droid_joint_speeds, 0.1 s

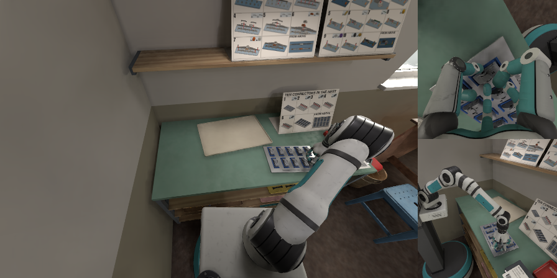R joints 46 52 76 -6 54 -135, 487 -474 32, -9 -3 -100, -6 100 -3, 36, tips 0 -26 144, 25 -8 108, 16 21 146, -15 21 146, -25 -9 108. Torso joints 652. Base. Camera 19 185 794, 64 1 -77, 1 -100 0

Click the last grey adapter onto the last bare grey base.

[0.00, 0.00, 0.00, 0.00, 0.00, 0.00, 0.77, 0.000, 0.000, 0.000, 0.000, 0.000, 0.000, -0.011, -0.004, -0.001, 0.001, -0.004, 0.009, 0.000, 0.000, 0.000, 0.000, 0.000, 0.000, 0.00]
